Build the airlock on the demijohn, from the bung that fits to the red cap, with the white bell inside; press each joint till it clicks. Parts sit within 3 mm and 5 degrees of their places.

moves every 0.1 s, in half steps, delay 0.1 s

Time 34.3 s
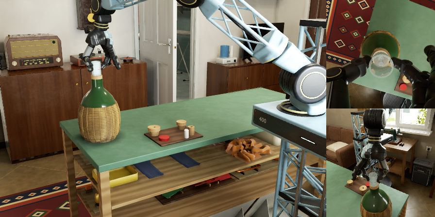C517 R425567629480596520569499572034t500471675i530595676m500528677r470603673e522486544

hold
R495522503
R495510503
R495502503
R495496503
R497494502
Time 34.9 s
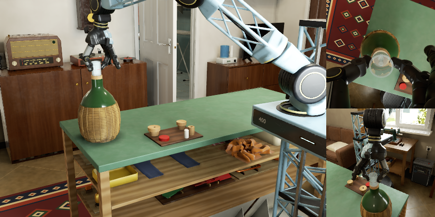C517 R425567629481596520569499572034t500471675i530595676m500528677r470603673e522487544

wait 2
R497498502t500514496m500478493r500503498
R497500502t500501500m500499500r500501500
Rt500499500m500501500
R495502503
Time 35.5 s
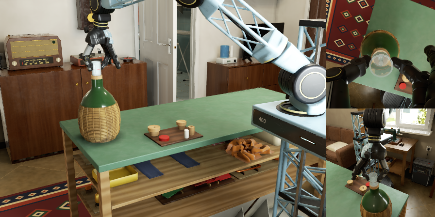C517 R425567629481596520569499572036t500470675i530595676m500529678r470603674e522486544

R497502502t500500499m500500499r500500501
R497498502t500499500i500502499
R497486502t500495500i500505497m500504500r500504498
R497472502t500501500i500529481m500497500r500521484
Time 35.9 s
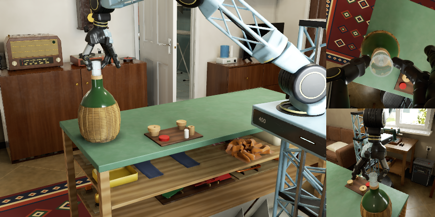C517 R425566629481596520569499572040t500468675i530596676m500532677r470603673e522486544

R497452502t500509498i500523486m500486497r500518486
R501436502t500518495i500510494m500474492r500510493
R528436499500504500500t500523492i500493505m500466486r500495503
R559448496502510499500t500516495i500492506m500478492r500492506
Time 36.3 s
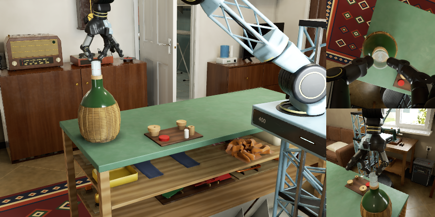C517 R425554629481596520569499572015t500477673i530617663m500516673r470619661e524484545

R584486494501514497500t500487504i500510492m500520507r500507494
R595524492501516497500i500512491r500510492e567440427
R595552492501518497500i500511491
R593560493501520497500
